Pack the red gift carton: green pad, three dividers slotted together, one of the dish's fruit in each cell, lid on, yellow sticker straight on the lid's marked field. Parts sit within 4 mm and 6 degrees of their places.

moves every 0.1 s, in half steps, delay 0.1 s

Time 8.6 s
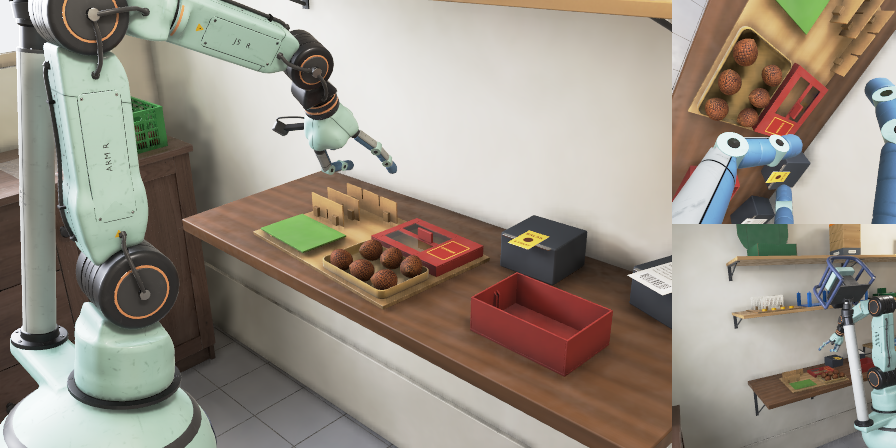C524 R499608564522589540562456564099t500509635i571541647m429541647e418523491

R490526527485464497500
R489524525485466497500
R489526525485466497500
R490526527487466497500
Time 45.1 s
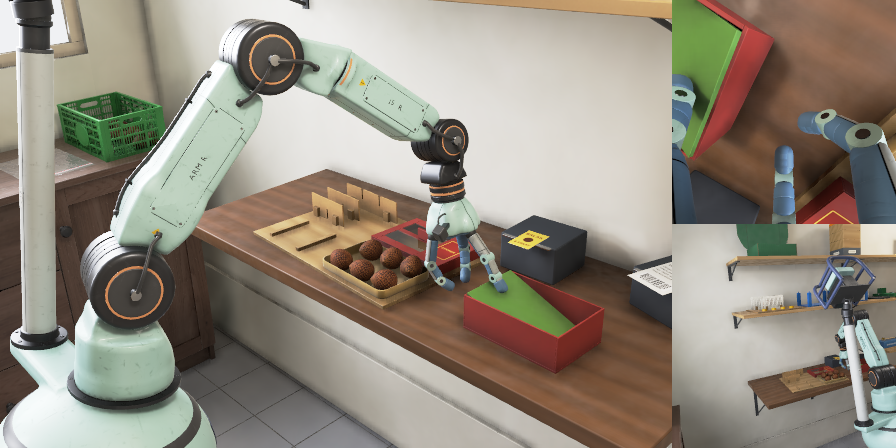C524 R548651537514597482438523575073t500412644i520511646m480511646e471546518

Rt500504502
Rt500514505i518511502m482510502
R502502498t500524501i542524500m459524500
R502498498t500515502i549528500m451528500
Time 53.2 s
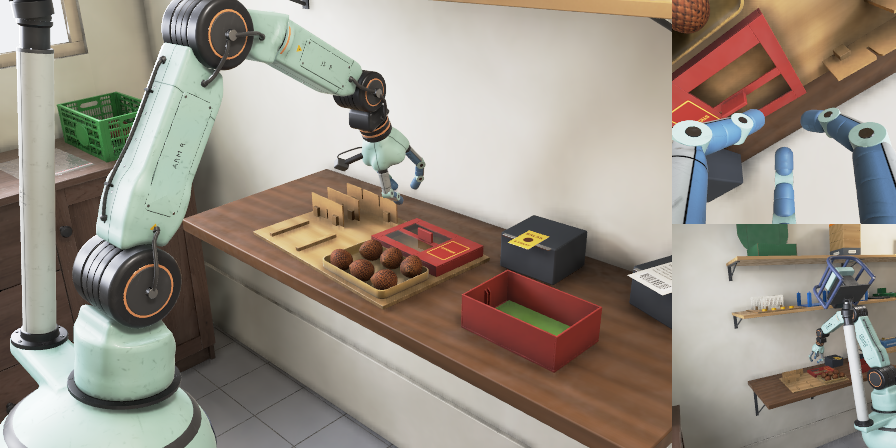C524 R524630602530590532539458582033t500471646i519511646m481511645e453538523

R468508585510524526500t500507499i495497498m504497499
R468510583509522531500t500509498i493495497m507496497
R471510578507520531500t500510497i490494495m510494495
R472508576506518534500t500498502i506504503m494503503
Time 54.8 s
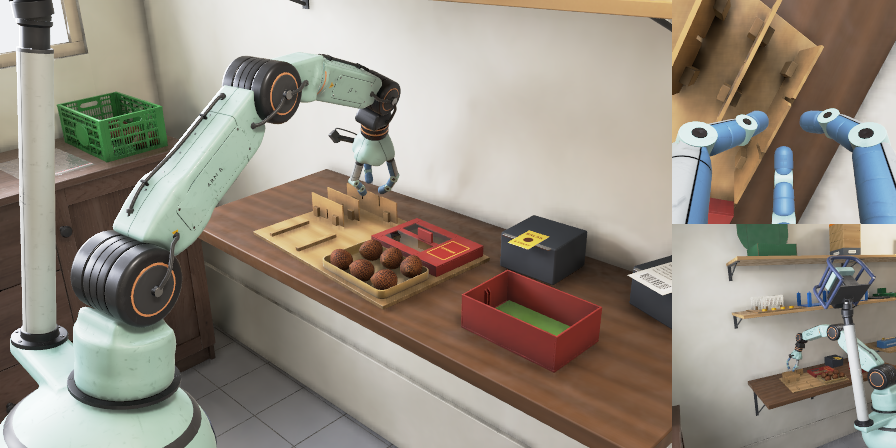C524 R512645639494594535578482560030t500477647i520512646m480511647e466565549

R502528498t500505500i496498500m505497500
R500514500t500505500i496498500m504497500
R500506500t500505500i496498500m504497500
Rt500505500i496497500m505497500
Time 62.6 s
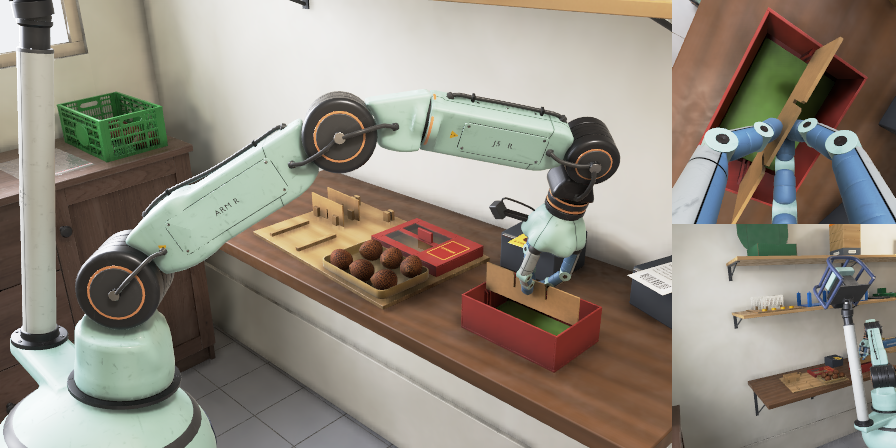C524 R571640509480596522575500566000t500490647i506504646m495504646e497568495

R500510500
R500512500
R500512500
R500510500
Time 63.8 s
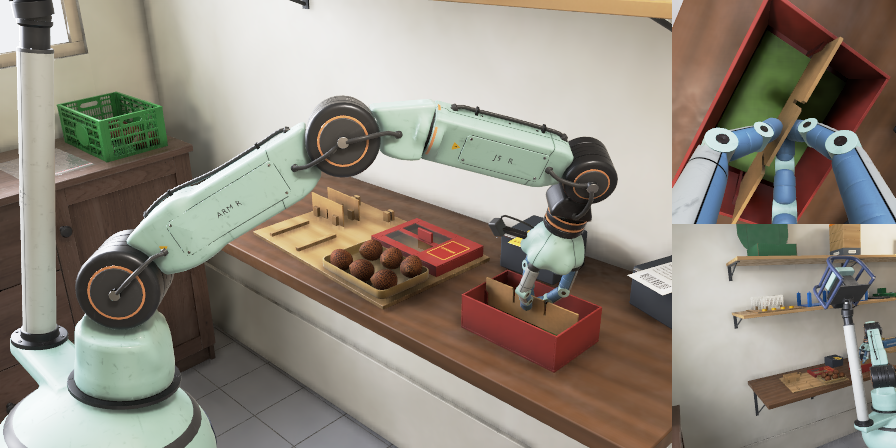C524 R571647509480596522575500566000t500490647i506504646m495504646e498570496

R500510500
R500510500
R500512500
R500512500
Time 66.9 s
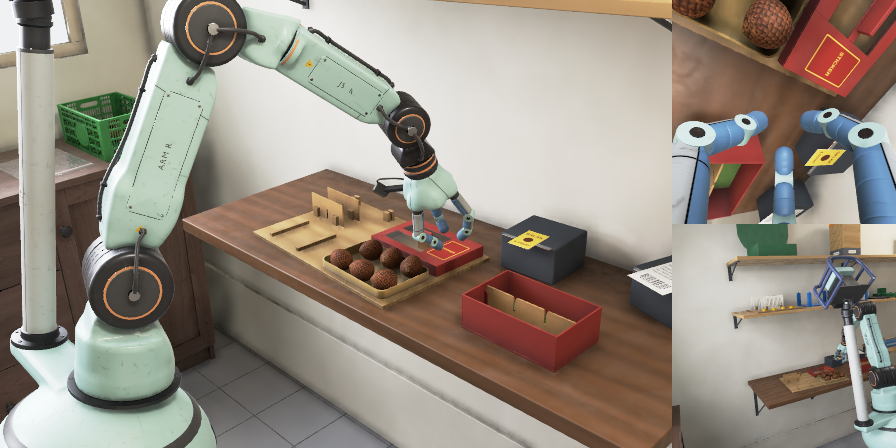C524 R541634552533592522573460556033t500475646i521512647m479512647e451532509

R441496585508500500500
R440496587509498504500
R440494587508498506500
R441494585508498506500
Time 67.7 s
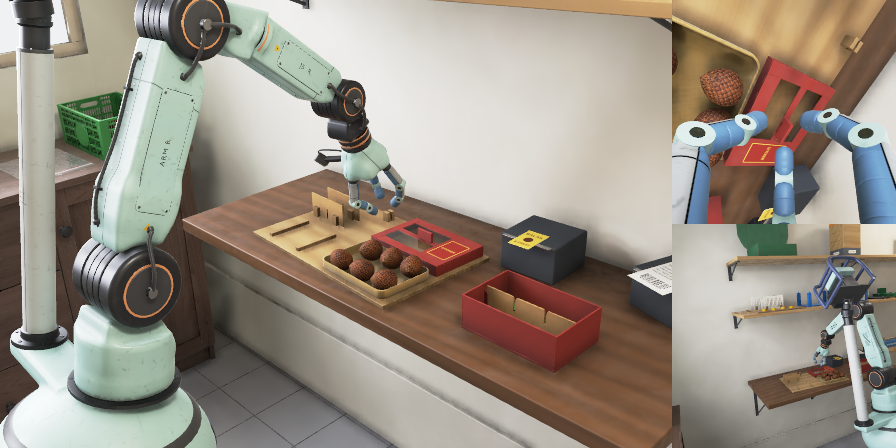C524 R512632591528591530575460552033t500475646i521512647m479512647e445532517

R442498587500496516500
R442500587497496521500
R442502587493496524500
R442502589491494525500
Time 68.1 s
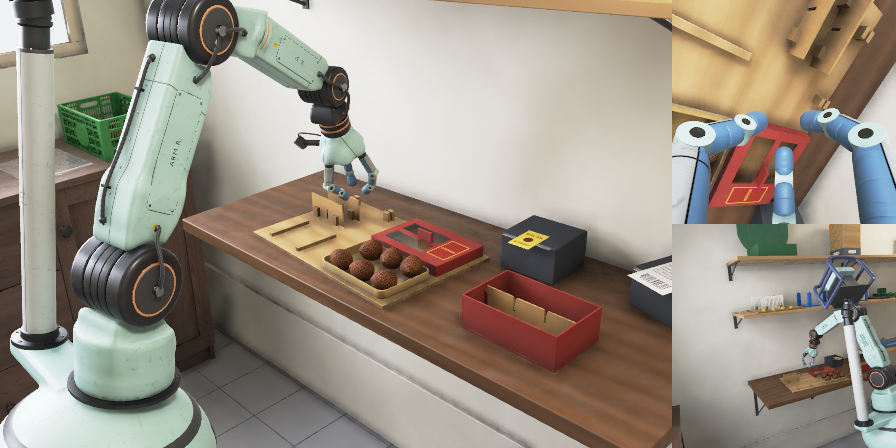C524 R501632608517594529578469554033t500475646i521512647m479512647e447535524

R444502587491494525500
R444504587491494525500
R450514585489496525500
R461526581491496523500
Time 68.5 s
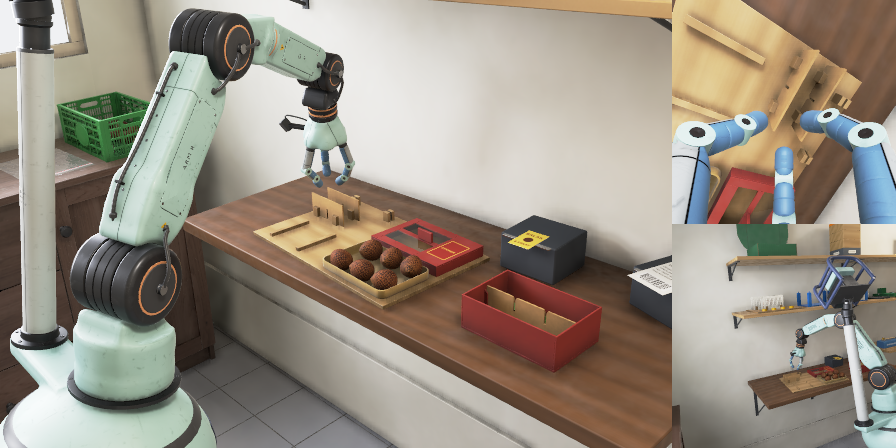C524 R487632626499598522580488559033t500475646i521512647m479512647e451545539

R484536557495496515500
R504540528
R508526508
hold
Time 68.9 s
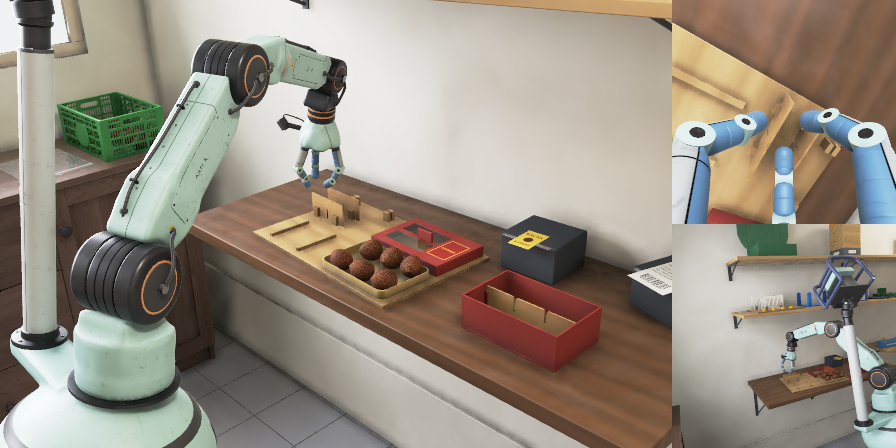C524 R482639639487598516579500561033t500475646i521512647m479512647e454559552

hold
R502500500
hold
hold
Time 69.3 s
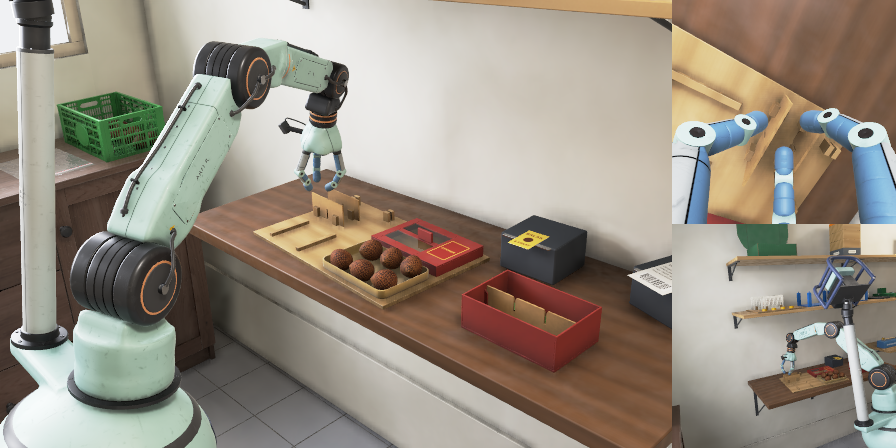C524 R483640639487598517579500561033t500475646i521512647m479512647e455559552

R500522502t500504500i496497500m504497500
R502542502
R502542502t500504500i496497500m504498500
R500528500500502500500t500504500i495498500m505498500
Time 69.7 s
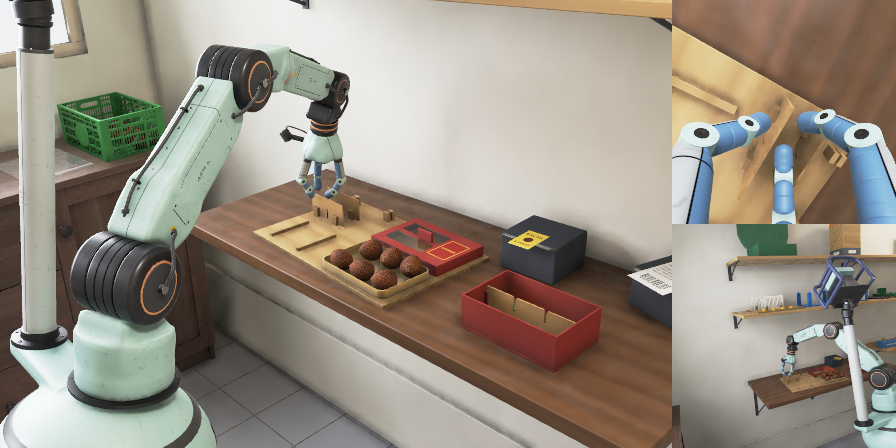C524 R483646639487598517579500561027t500479646i518510647m481510647e455561553

R500516498t500504500i495498500m505498500
R500506500500500500500t500504500i495498500m504497500
Rt500504501i495497500m505497500
Rt500504501i495497500m505497500
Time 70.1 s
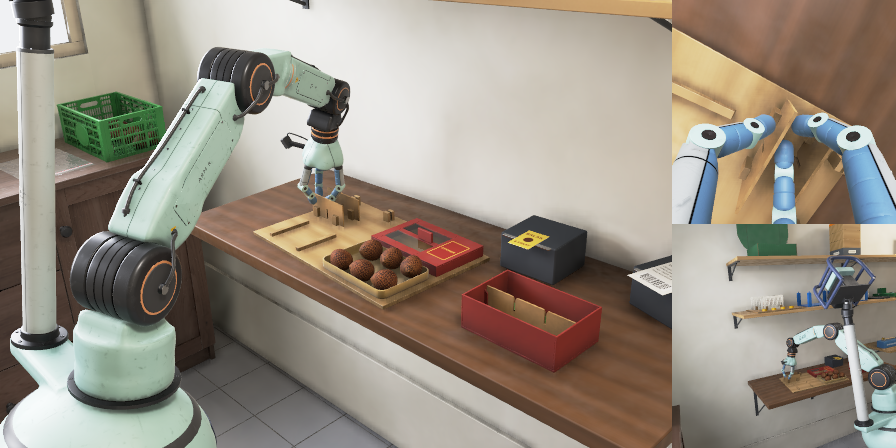C524 R483649639487598517580500561016t500483646i513508647m486508647e456562554

Rt500504500i495497500m505497500
Rt500506500i495497500m505497500
Rt500506500i495497500m505497500
Rt500503500i495497500m505497500
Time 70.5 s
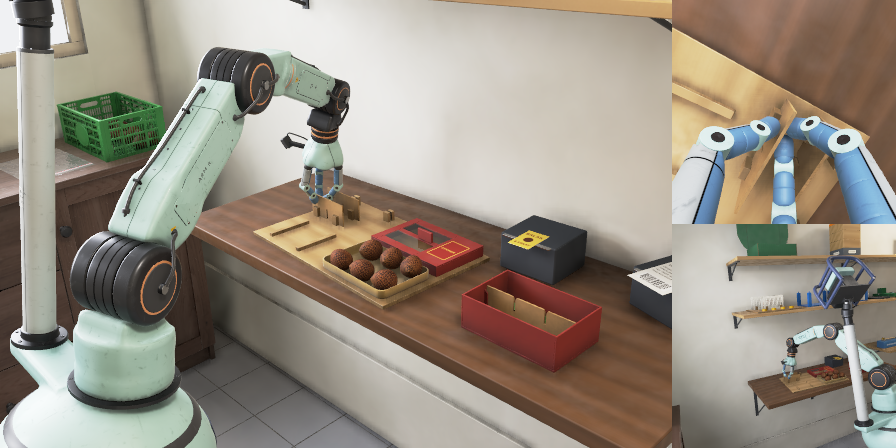C524 R483649639487598517579500561005t500488647i508505647m491505647e456562554

Rt500503498i496497497m504497497
Rt500507495i492494493m509494493
Rt500511493i487492490m513492490
Rt500512493
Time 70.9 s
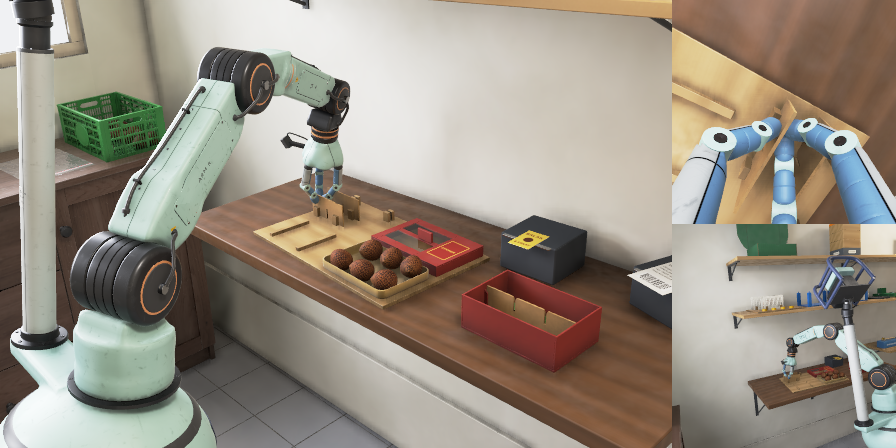C524 R483649639487598517579500561001t500489646i506504646m494504646e456562554

Rt500511494
hold
R500498500t500510495m512492492
R500486500
R502470500
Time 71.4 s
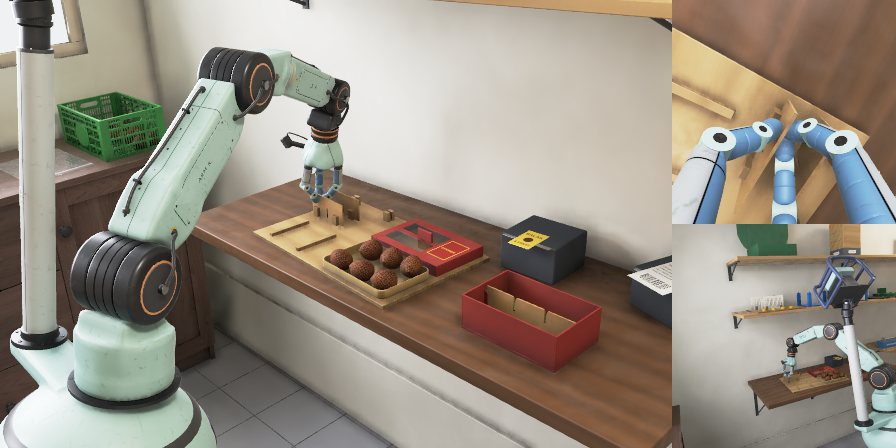C524 R483648639487598517579500561000t500490646i506504646m494504646e456561554

R502446500
R503430495500502500500
R520434471505510495500
R539454444509520488500
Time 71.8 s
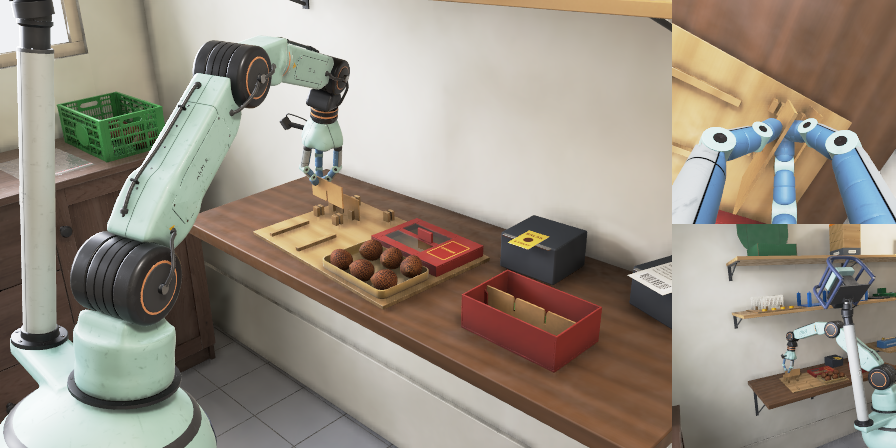C524 R484636638488598518580499560000t500490646i506504646m494504646e455559552

R551470425511528485500
R555484418511530485500
R557492417513530483500
R555492418513532483500
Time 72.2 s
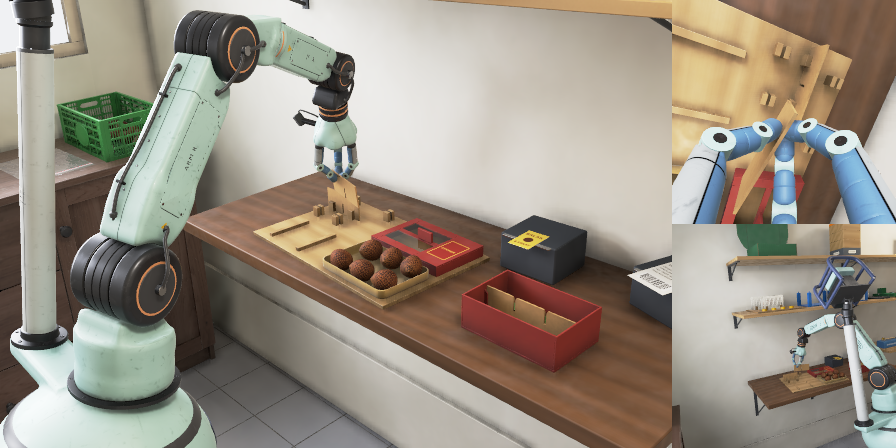C524 R496631622503596527590485541000t500490646i506504646m494504646e452544536

R559490415511532483500
R560492413509532486500
R562494412508532488500
R562494412506532490500
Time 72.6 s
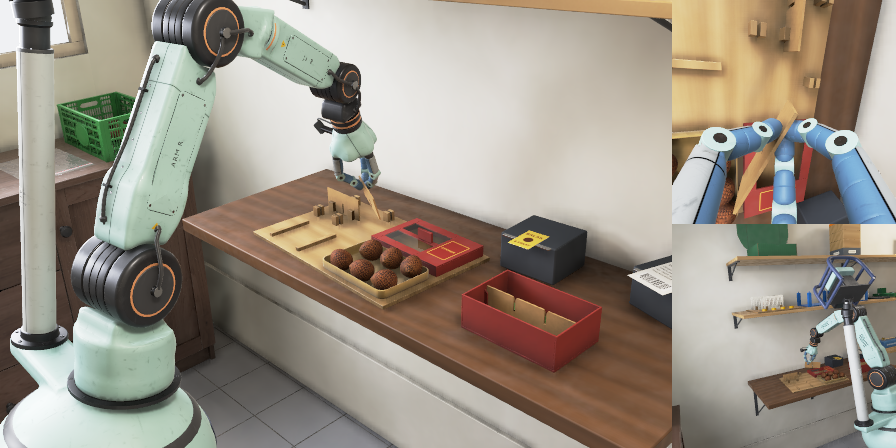C524 R509629604521592533595472517000t500490646i506504646m494504646e448535523

R564494410506532492500
R564496410505530495500
R565496414502530498500
R565496414502530500500
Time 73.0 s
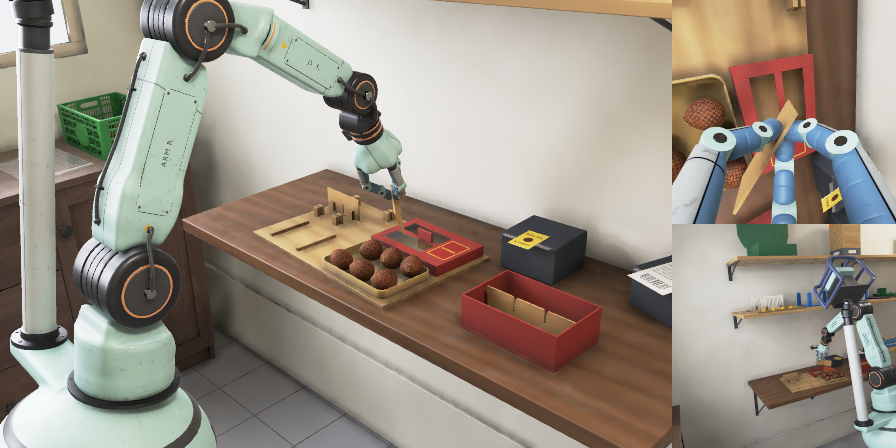C524 R525628583533589530594468491000t500490646i506504646m494504646e447532513

R565496414502528500500
R564498412500528502500
R564498412501528504500
R563498414503528503500
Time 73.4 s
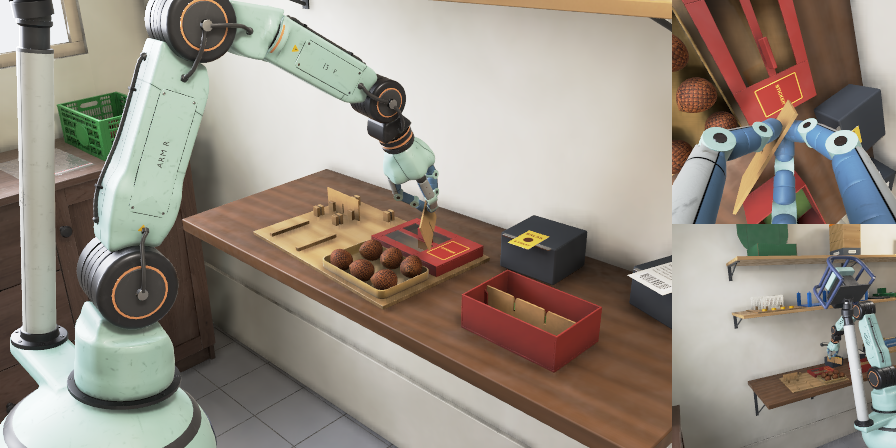C524 R538627566537589525591470473000t500490646i506504646m494504646e448531511

R563498414501528504500
R566500411502528508500
R568500411503526512500
R566502413503526514500
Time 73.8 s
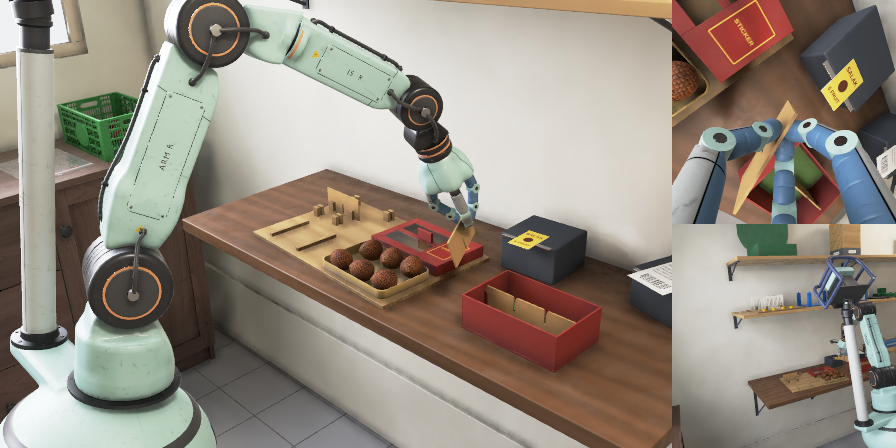C524 R554627544536591519585477452000t500490646i506504646m494504646e456534509

R563502414504526516500
R565502414504524518500
R566504413504524520500
R566506413504524520500
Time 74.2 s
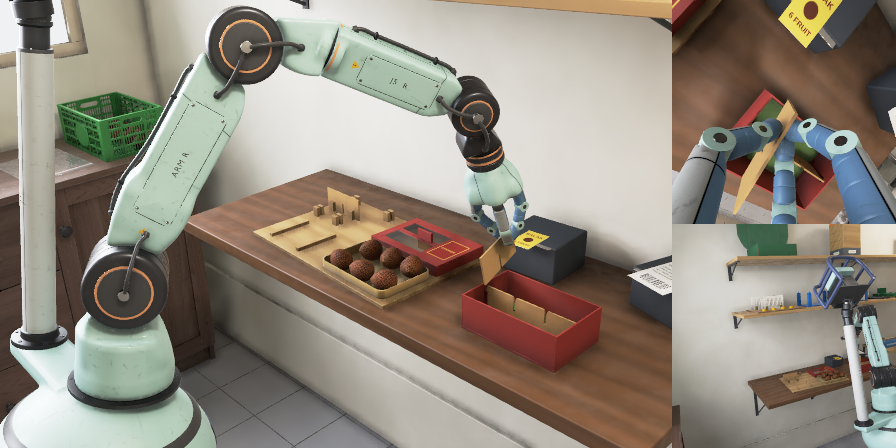C524 R568628526526595516577490437000t500490646i506504646m494504646e470541505

R566506411502524520500
R561510416504522520500
R544524441504516516500
R524534470502510508500
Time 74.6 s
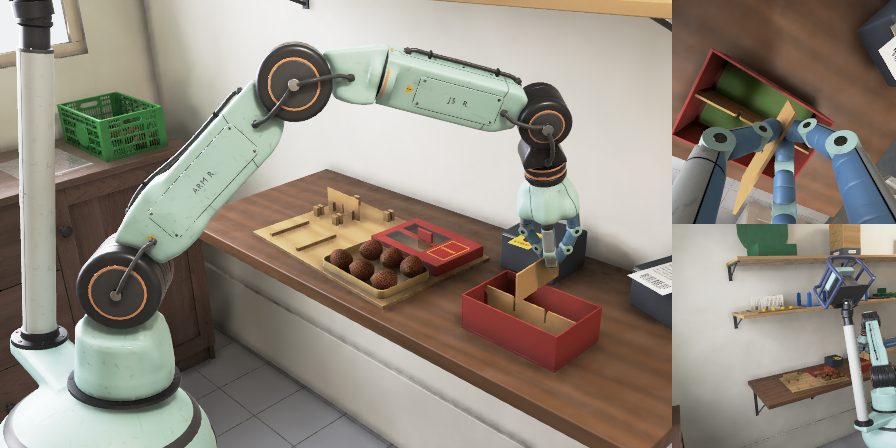C524 R581631509514598516566502425000t500490646i506504646m494504646e486554498

R510524490
hold
hold
hold
hold
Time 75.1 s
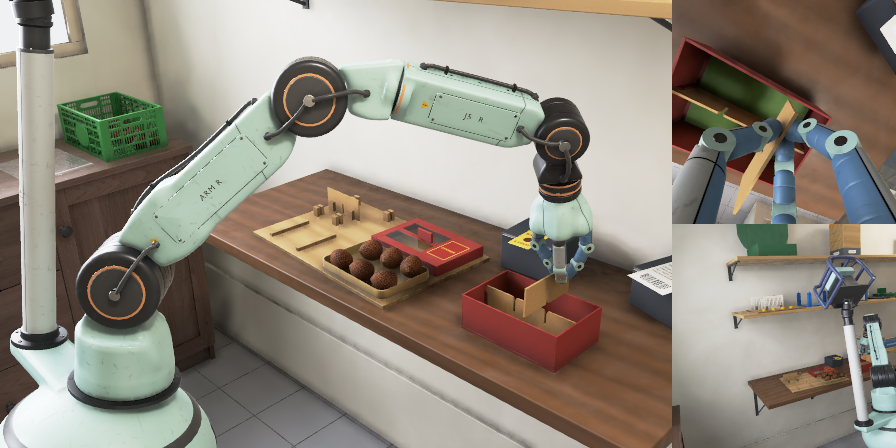C524 R582634508514598516565503424000t500490646i506504646m494504646e488556498

R496502501503498493500
R494504499508498488500
R495506497506498490500
R497508497
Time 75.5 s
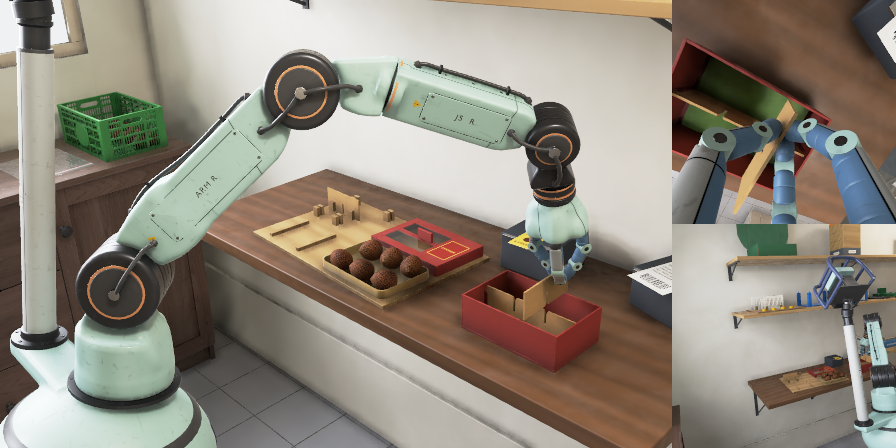C524 R581634508519596519566502425000t500490646i506504646m494504646e486553497

R498510498
R498508498498500502500
R500508500497500505500
R502510502495500505500
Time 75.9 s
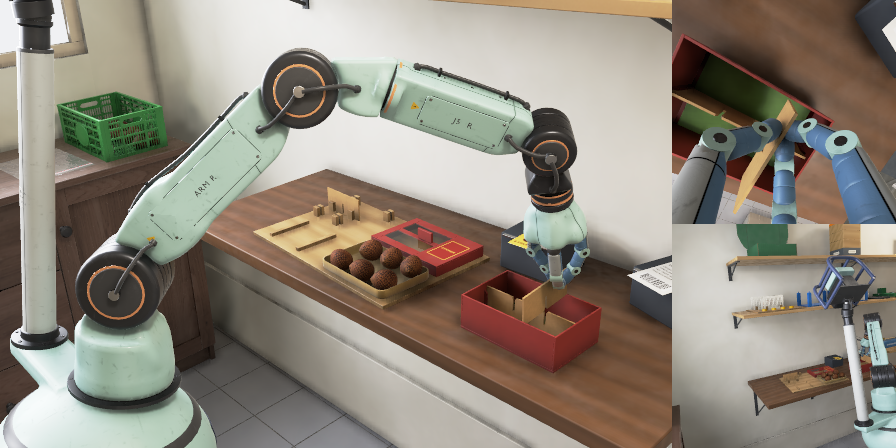C524 R581636507518597518566502425000t500490646i506504646m494504646e486553497

R502510502495500505500
R502510502495500505500
R503512503
R503512503497500503500
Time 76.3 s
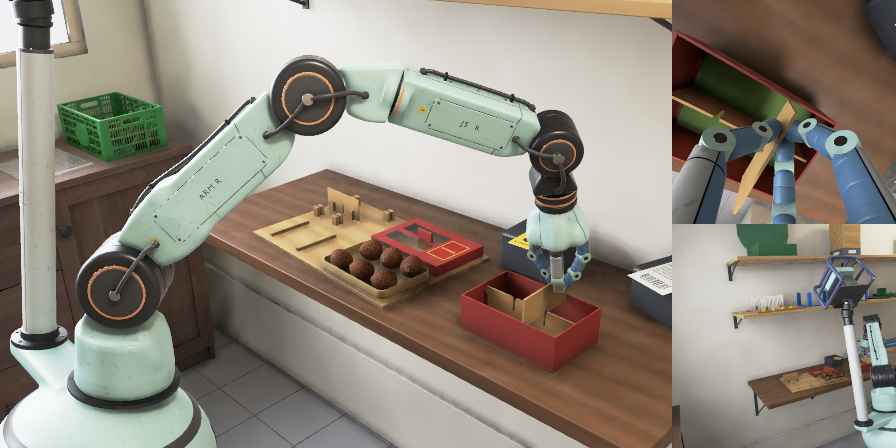C524 R581639508515598515566502425000t500490646i506504646m494504646e488556498

R500510502
R500510500
R500510500
R500510500
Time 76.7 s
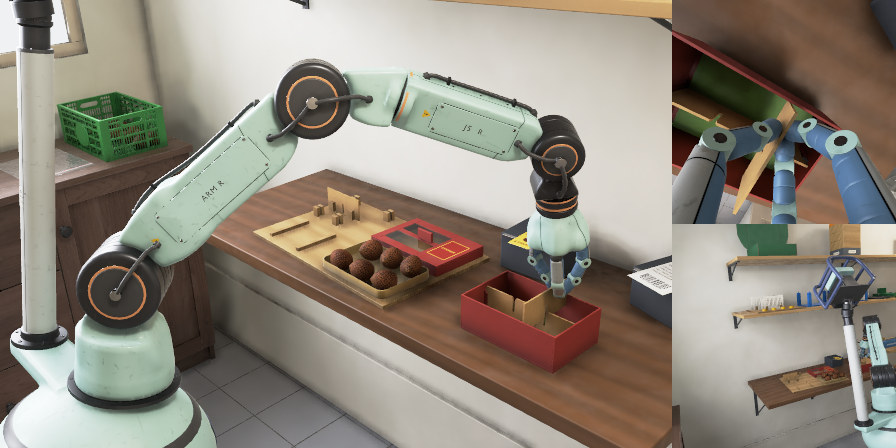C524 R581641508514598514566501425000t500490646i506504646m494504646e489557498

R500512500
R500512500
R500512500
R500510500
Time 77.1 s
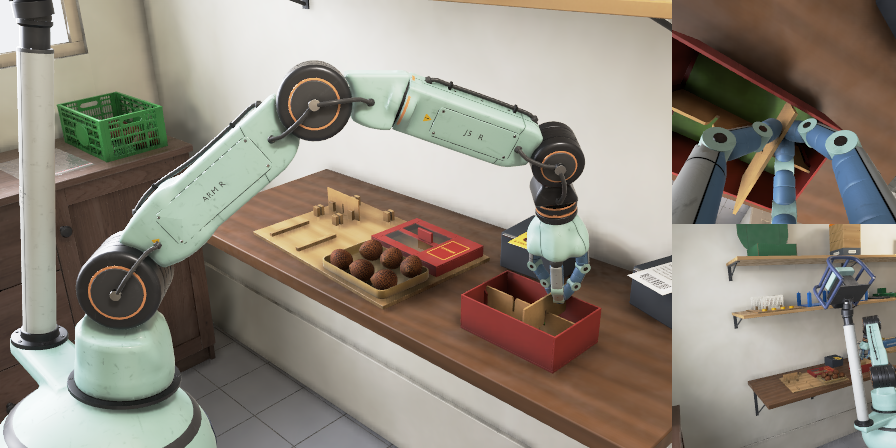C524 R581644508514598514566501425000t500490646i506504646m494504646e489558498

R500510500
R500510500
R500512500
R500512500
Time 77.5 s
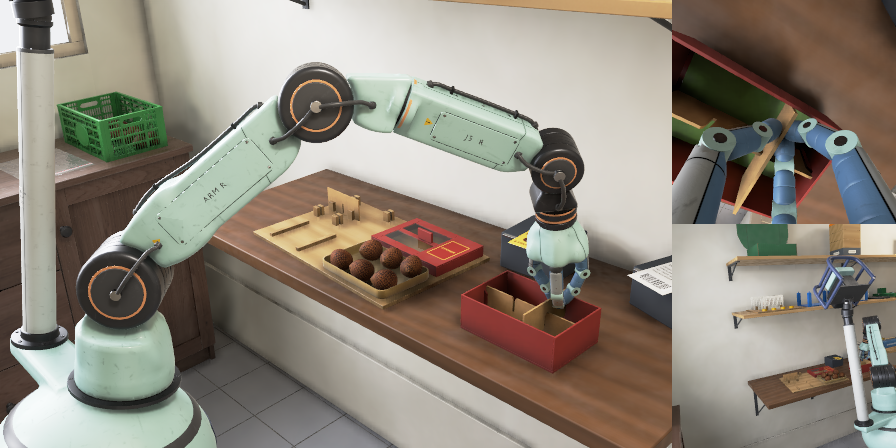C524 R581646508514598514566501425000t500490646i506504646m494504646e490558498

R500510500
R500508500
R500506500
hold
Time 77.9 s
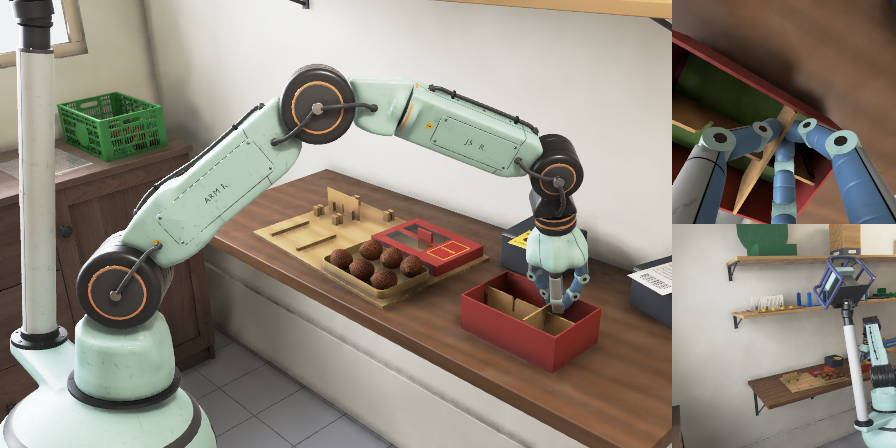C524 R581648508514598514566501425000t500490646i506504646m494504646e490559498

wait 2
R500498500t500505497i494496496m506496496
R500496500t500499500i499500500m501500500
R500494500t500498500i502501500m498501500
R500488500t500496500i504502500m496502500
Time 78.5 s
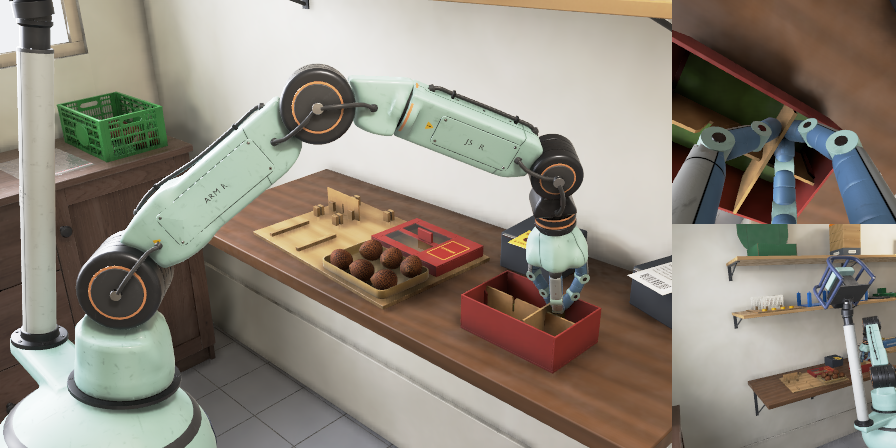C524 R581647508514598514566501425002t500488646i506505646m493504646e490559498

R500466502t500490500i510506500m490505500
R495448507500498498500t500485500i513507500m487507500
R475448534498490492500t500490500
R454462568496482484500i508504500m493504500
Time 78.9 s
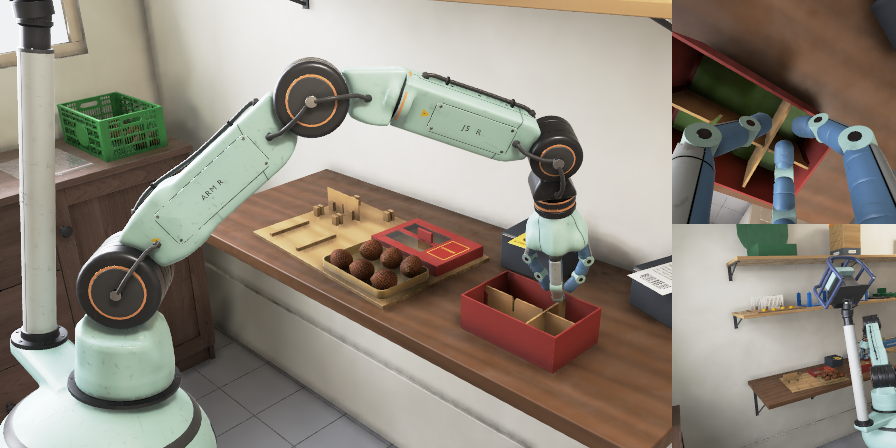C524 R581639509515598514567500426025t500477646i516510646m484510646e488556499

R441476585496478480500
R436486590495476479500
R438490590495476479500
R437490594497476478500m499500500
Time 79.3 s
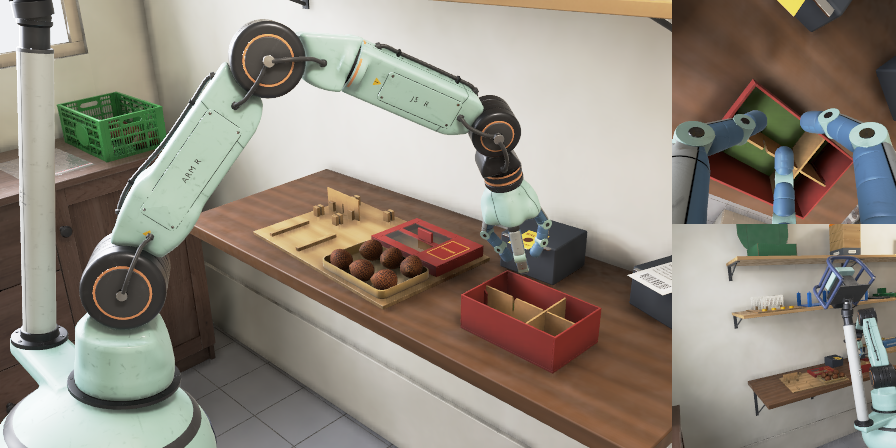C524 R566634530529594515579485440034t500474646i521513646m479512646e469541507

R438492590498476482500
R438492590496474484500
R439494592497474488500
R439494594498474490500
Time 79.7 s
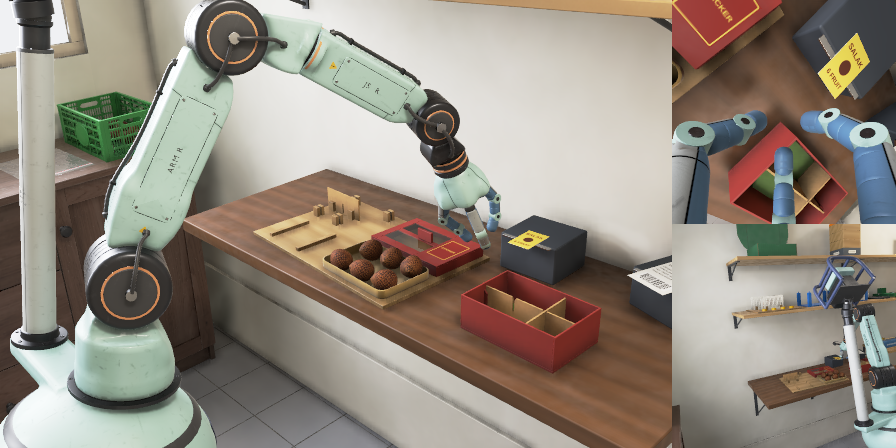C524 R555633547538591518585474454034t500474646i522513646m479512646e460536510

R441496591498472492500
R439496592499472494500
R437496592497472497500
R440498589498472498500
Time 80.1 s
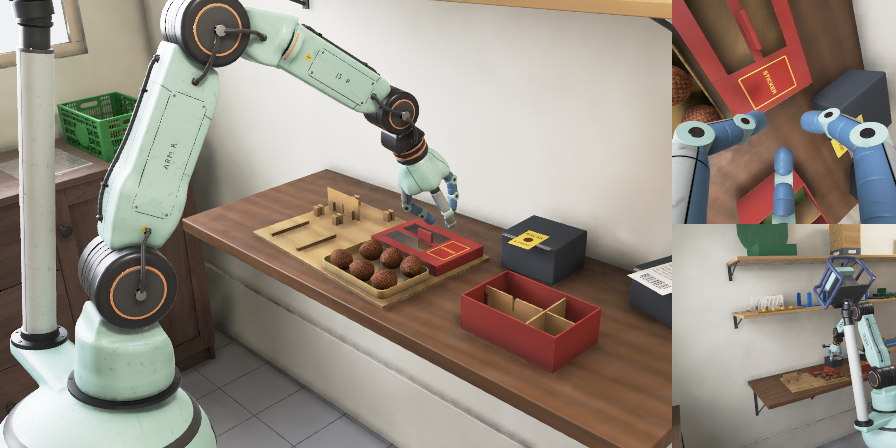C524 R541631567539589524591468473034t500474646i522513646m478512646e453533513

R441498591498472498500
R441498591498472498500
R441498591498470500500
R441500591497470503500
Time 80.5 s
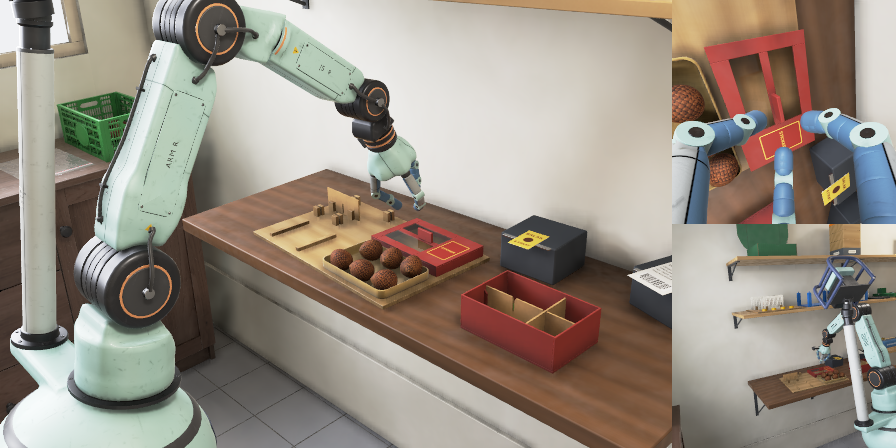C524 R528631587534589530594466493034t500474646i522513646m478512646e450534516

R439500594495470507500
R443500591494470510500
R443502591492468512500
R441502593492466512500
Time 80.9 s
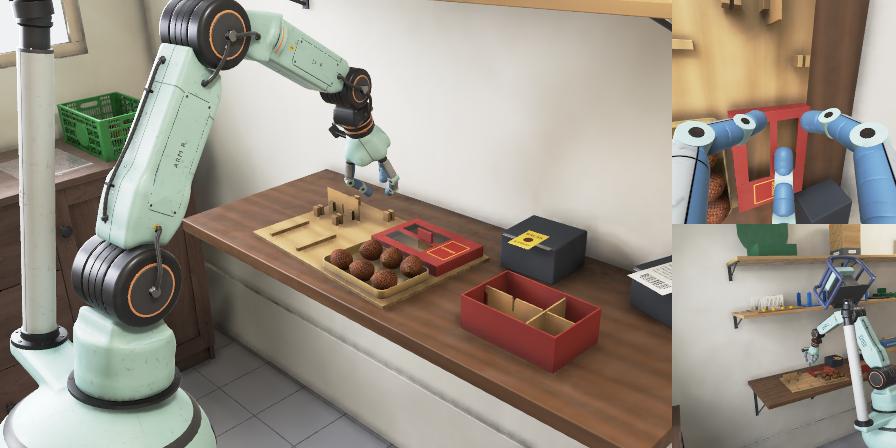C524 R514631607523592532594471517034t500474646i522513646m478512646e451537524

R445504590491468514500
R446504588489468517500
R446504588488468519500
R448506586488470519500
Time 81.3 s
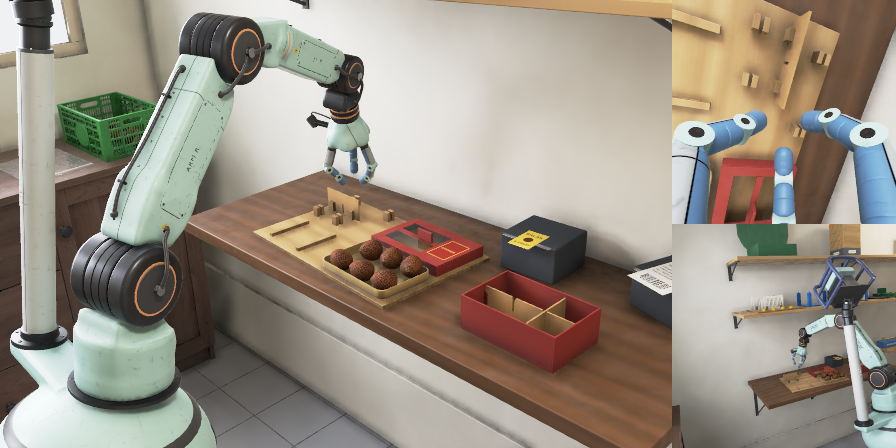C524 R499632629502597526589486544034t500474646i522513646m478512646e455549541

R453516584487470517500
R461526583489472517500
R484538557494484510500
R505544530499494504500
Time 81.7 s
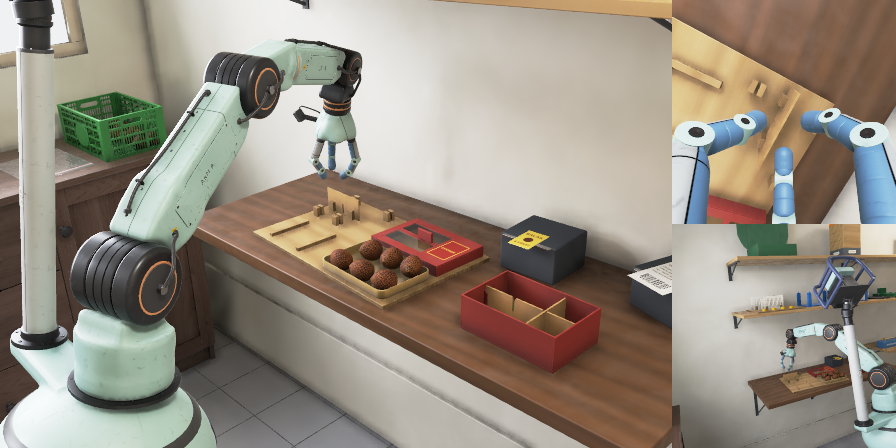C524 R491636644488598517580499560034t500474646i522513646m478512646e458564554

R509528512
hold
hold
hold
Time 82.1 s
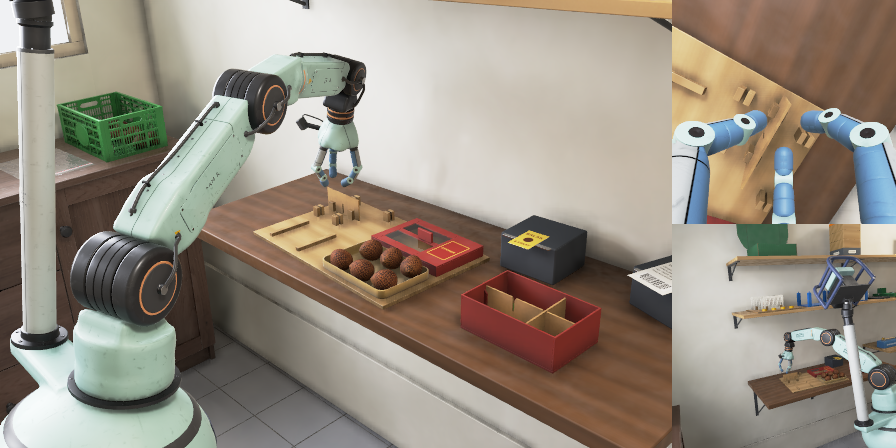C524 R492641646487598517580500561034t500474646i522513646m478512646e460572559

hold
R502520500t500504500i497498500m504498500
R502540498
R500542500t500504500
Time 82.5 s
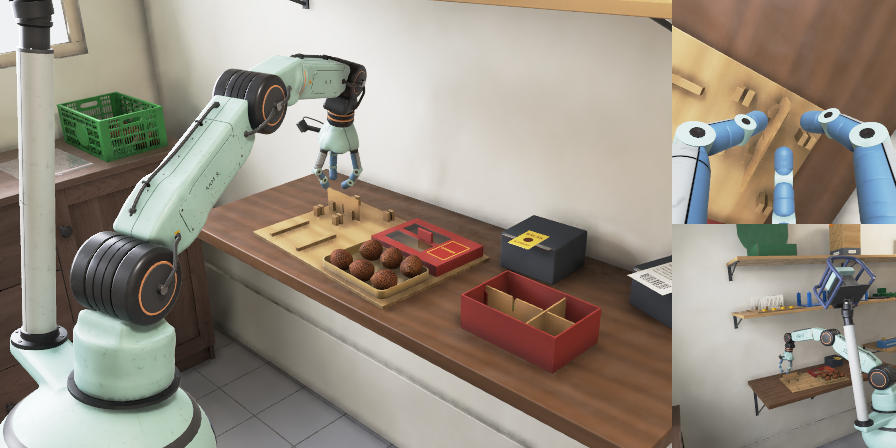C524 R492644646487598517580500561031t500476646i521512646m480512646e460572559

R500528500t500504500i497498500m504498500
R500514500t500504500i497498500m504498500
Rt500504500
Rt500504500i497498500m504498500
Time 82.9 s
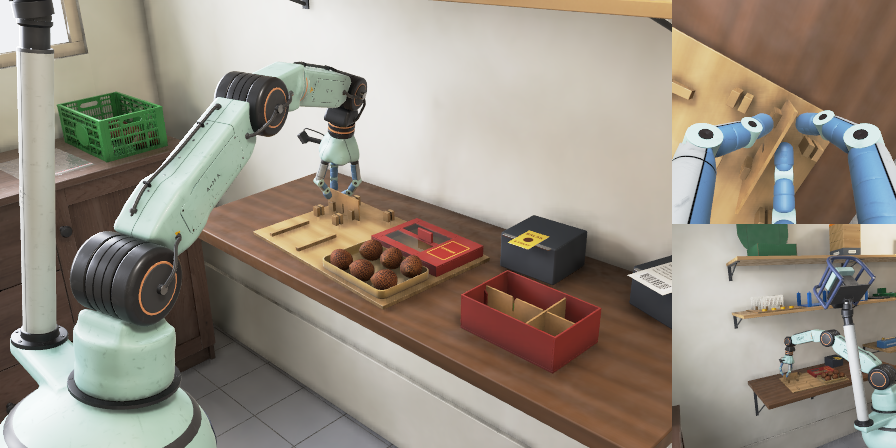C524 R492649646487598517580500561021t500482646i517510646m485509646e460574560

Rt500504500i497498500m504498500
Rt500504500i497498500m504498500
Rt500504500i497498500m504498500
Rt500504500i497498500m504498500
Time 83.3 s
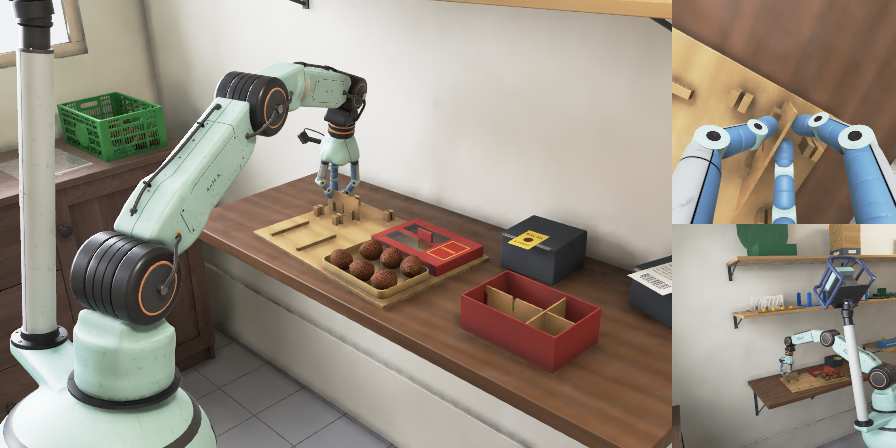C524 R492649646487598517580500561012t500486646i514508646m489507646e460573559

Rt500504500i496498500m504498500
Rt500504500m504497500
Rt500499500i496498500m500499500
Rt500499500i496498500
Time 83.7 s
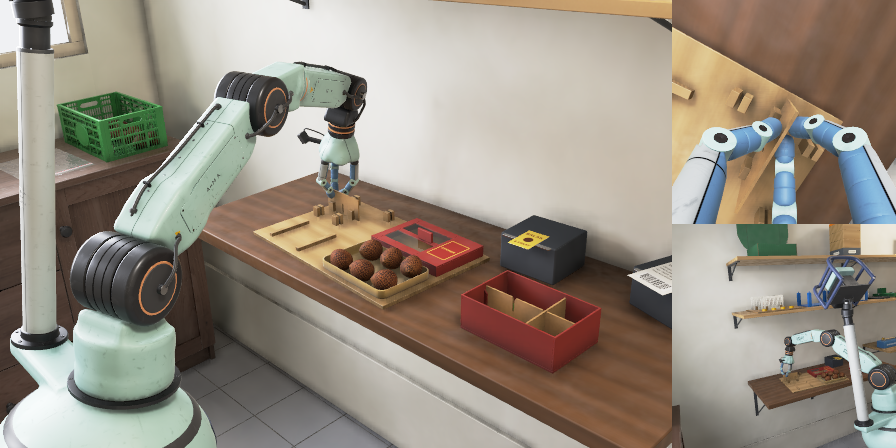C524 R492649646487598517580500561006t500489647i511506646m492506647e460573559

Ri496497500
Ri496497500
Ri496497500
Rt500503498i497498498m503498498
